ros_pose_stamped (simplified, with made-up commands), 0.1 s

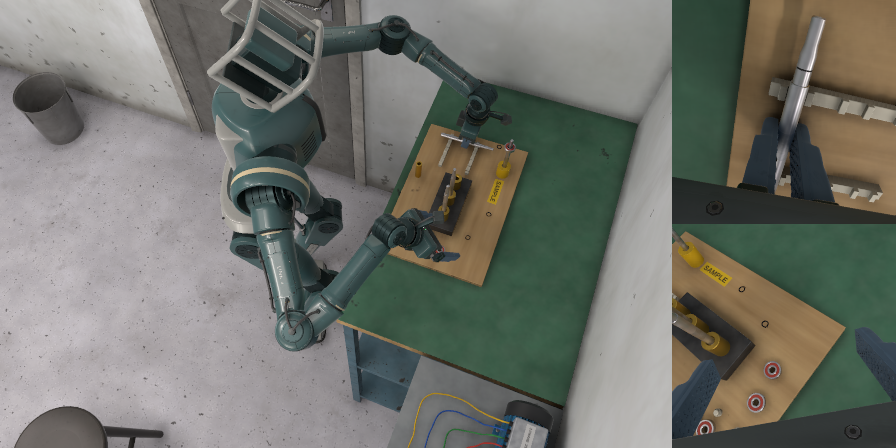R 452 -258 199, 63 30 -72, 44 -90 0, 110. L 562 150 28, -10 4 -99, -37 -93 0, 11. Base. Camera 291 -1004 1601, -6 49 -87, 100 2 -6
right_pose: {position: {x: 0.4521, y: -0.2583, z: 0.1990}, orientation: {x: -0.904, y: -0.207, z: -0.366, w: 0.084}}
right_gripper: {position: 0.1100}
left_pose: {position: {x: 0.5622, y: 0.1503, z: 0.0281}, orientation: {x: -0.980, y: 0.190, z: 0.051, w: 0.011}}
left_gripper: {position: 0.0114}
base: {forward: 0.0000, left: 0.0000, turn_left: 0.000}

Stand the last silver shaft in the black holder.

right_pose: {position: {x: 0.4521, y: -0.2582, z: 0.1990}, orientation: {x: -0.904, y: -0.207, z: -0.366, w: 0.084}}
left_pose: {position: {x: 0.5622, y: 0.1504, z: 0.0315}, orientation: {x: -0.981, y: 0.189, z: 0.051, w: 0.011}}
left_gripper: {position: 0.0000}
